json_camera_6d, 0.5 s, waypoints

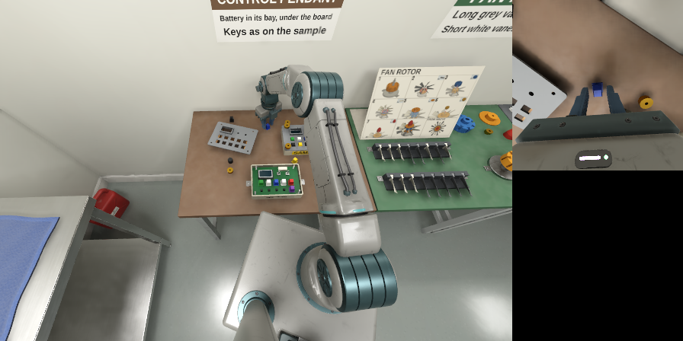R 54 -219 977, 0 48 88, 83 -49 26, 32. Base. Camera 785, 0 -47 -88
{"arm": {"position": [0.054, -0.219, 0.977], "rotation": [-0.553, -0.730, 0.400, 0.833, -0.488, 0.262], "gripper": 0.032}, "base": [0.000, 0.000, 0.000]}

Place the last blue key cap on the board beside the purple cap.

{"arm": {"position": [0.055, -0.216, 0.984], "rotation": [-0.553, -0.732, 0.399, 0.833, -0.487, 0.261], "gripper": 0.032}, "base": [0.000, 0.000, 0.000]}
